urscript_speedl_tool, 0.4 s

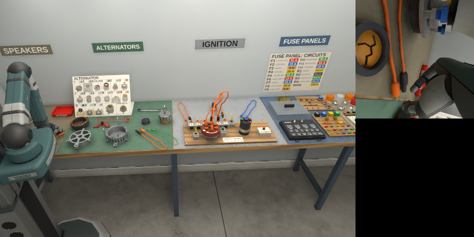R -810 994 1282, 39 65 65, -86 0 52, 11, tips 15 28 124, 15 65 126, 6 44 74. Base. Camera 1895, -1 58 81, 100 2 0

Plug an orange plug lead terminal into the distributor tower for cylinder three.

speedl(in_tool([0.062, -0.002, 0.024, -0.01, 0.01, 0.00]), a=5)
rq_move(226)
set_thumb([0.000, 0.000, 0.000])
set_index([0.000, 0.000, 0.000])
set_middle([0.000, 0.000, 0.000])
set_base([0.000, 0.000, 0.000])
